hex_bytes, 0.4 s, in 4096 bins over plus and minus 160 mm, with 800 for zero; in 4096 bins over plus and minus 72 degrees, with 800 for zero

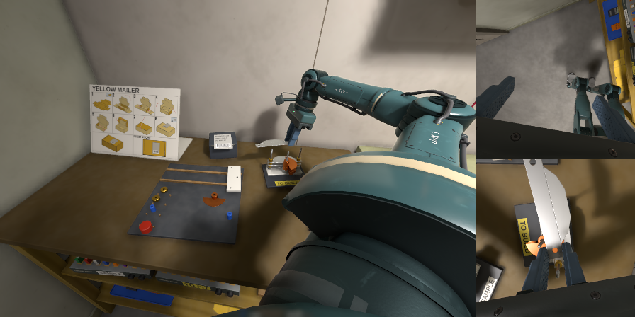R 187 355 580, -20 98 -4, -16 0 99, 20. L -559 140 -150, 0 100 0, 67 0 74, 110. Base. Head -48 37. Camera 499, 0 60 80, 100 0 0

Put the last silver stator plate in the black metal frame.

5B37AE83E7E4802870E92800800800800800800000800800800800800
